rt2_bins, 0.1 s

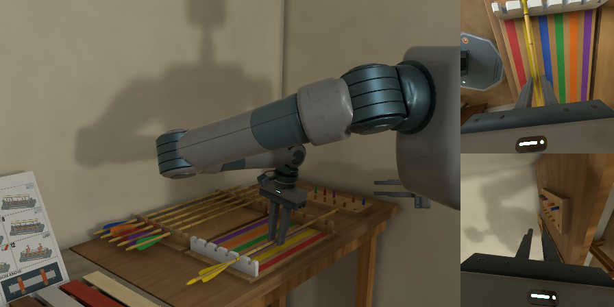R 616 -262 94, 74 67 -12, -31 18 -93, 24. L 490 196 35, 12 6 -99, 90 42 14, 22. Base. Camera -620 803 581, 90 -38 -23, -39 -92 0

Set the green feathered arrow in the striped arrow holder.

0 128 128 128 128 128 128 206 133 131 136 128 126 128 210 128 128 128
